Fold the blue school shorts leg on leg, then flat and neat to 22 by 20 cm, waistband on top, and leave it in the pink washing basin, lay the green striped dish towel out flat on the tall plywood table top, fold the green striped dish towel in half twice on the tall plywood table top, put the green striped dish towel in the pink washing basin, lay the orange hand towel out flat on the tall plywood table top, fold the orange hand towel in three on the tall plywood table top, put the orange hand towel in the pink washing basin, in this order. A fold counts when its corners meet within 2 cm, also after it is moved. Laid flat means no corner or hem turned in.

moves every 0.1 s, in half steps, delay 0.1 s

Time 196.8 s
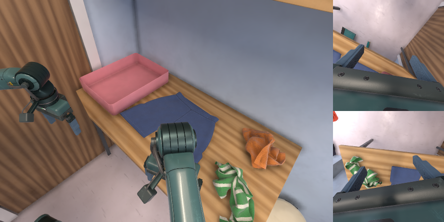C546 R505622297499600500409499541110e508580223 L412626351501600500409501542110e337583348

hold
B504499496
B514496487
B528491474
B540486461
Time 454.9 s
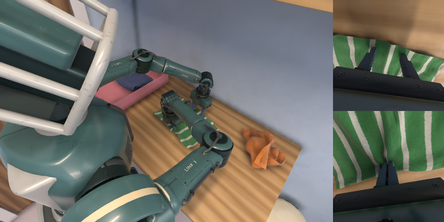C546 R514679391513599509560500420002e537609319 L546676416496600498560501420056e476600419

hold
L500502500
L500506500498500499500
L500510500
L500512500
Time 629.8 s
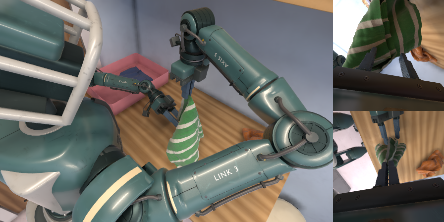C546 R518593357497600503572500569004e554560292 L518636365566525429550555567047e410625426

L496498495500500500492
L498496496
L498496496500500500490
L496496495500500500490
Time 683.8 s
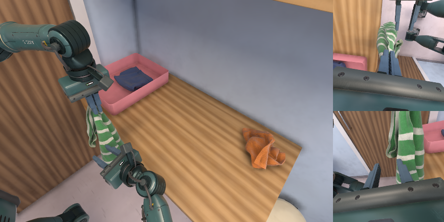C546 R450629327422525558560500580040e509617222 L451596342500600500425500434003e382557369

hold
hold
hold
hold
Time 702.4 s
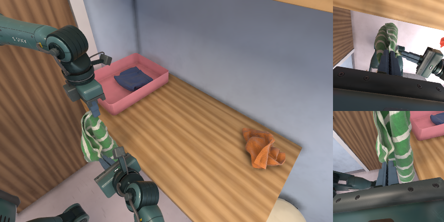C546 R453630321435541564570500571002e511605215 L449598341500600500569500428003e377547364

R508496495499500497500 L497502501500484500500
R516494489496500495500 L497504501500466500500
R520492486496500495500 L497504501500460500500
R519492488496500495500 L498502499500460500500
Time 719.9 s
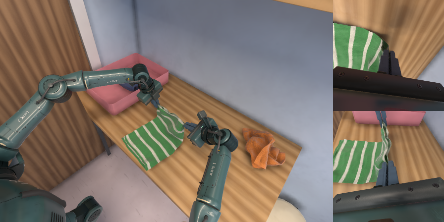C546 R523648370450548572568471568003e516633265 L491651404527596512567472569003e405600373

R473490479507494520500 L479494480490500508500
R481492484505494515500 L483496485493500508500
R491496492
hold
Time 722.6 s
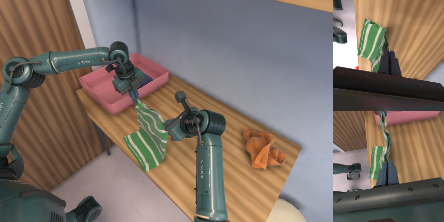C546 R502620351455570556570489571002e518611252 L469623385516599501569489571003e387580370

R466444468490500497500 L462444466495500504500
R465448465489500498500 L462448463495500504500
R463452464489502498500 L459450459
R460454457491502499500 L458452456497500505500
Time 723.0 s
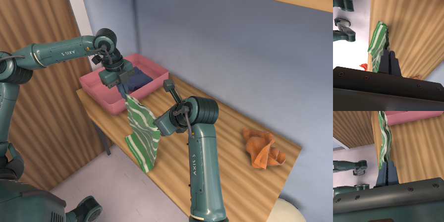C546 R495608344457575550570492571002e516603251 L461612377513599498570492571003e381575367

R459456452495500501500e495472474 L458454454495500504500
R458462449 L458462449495500504500
R457474447496500502500 L457474447
R458498445 L460498446
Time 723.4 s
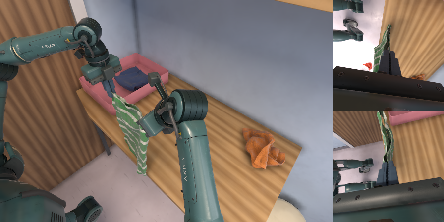C546 R486599334457576548570495571002e515599245 L452603367511599496570496571003e373571365

R464522448 L464520448499500502500e456492495
R476536462 L476534462e468498499
R486538480 L486536480497500501500e480504507
R494534494499498502500 L494534494
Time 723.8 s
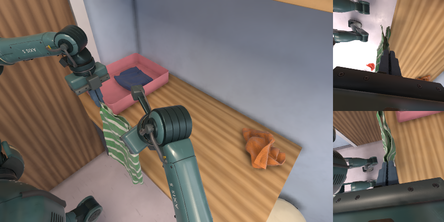C546 R479603325456576548570496571002e517602237 L445607358510599496570496571003e366570365

R498528499 L497528498
R500516500
L500504500
hold
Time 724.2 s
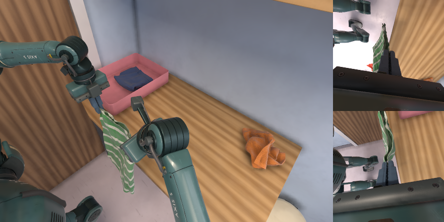C546 R478608324455576547570497571002e518604236 L445612357510599495570497571003e365571366

hold
hold
hold
hold
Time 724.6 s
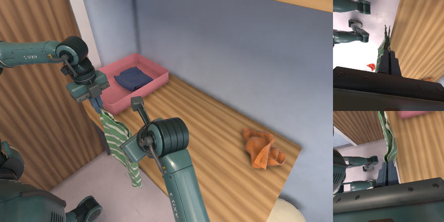C546 R478608324456576547570497571002e518604236 L445612357510599495570497571003e365571366

hold
hold
hold
hold
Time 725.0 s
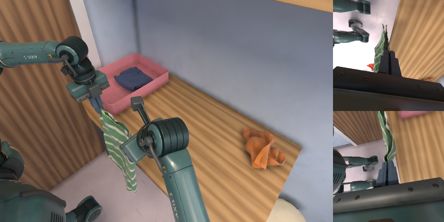C546 R478608324456576547570497571002e518604236 L445612357510599495570497571003e366571366

hold
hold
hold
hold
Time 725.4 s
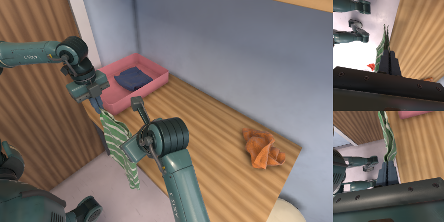C546 R478608324456576547570497571002e518604236 L445612357510599495570497571003e366571366

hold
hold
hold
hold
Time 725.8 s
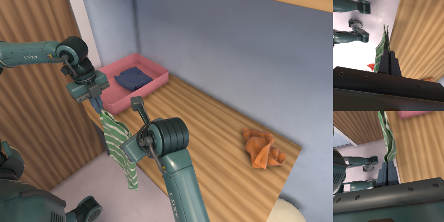C546 R478608324456576547570497571002e518604236 L445612357510599495570497571003e366571366

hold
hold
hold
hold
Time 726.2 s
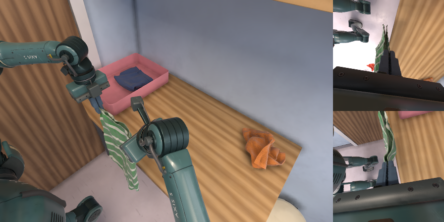C546 R478608324456576547570497571002e518604236 L445612357510599495570497571003e366571366

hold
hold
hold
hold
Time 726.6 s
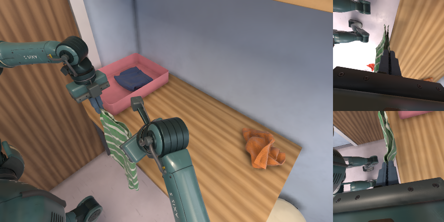C546 R478608324456576547570497571002e518604236 L445612357510599495570497571003e366571366

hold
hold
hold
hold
R505500503 L504500505
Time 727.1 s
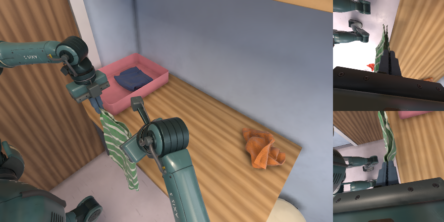C546 R478608324456576547570497571002e518604236 L445612357510599495570497571003e366571366

R509500508 L509500508
R514500515 L515502514
R518500520 L519502519
R523502523 L522502525
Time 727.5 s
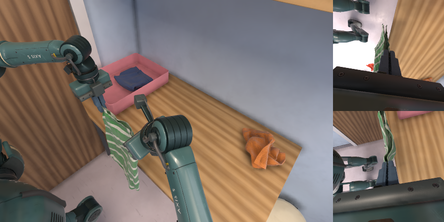C546 R481608327456576547570497571002e518604238 L448612360510599495570497571003e368572366

R527504528 L527504528
R532504533 L532506533503500499500
R535504535501502498500e496494523 L534506537
R534506537 L537506536
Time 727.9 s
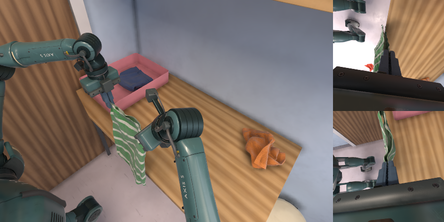C546 R488609334456577547570497571002e517604243 L454613367510599495570496571003e375573367

R534506537 L537508536
R534510537 L535510535
R535512535503500499500 L534512537501500498500
R535514535 L534514537
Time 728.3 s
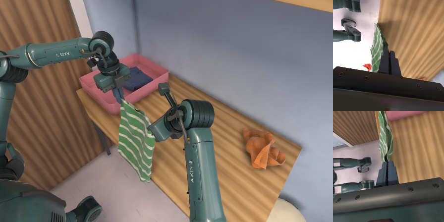C546 R495611341457576548570496571002e517605249 L462615374510599496570496571003e383576368

R535516535 L535516535504500498500
R534518537501500498500 L533518534
R532518536502500497500 L532520533
R533520534504500498500 L530522532502500497500
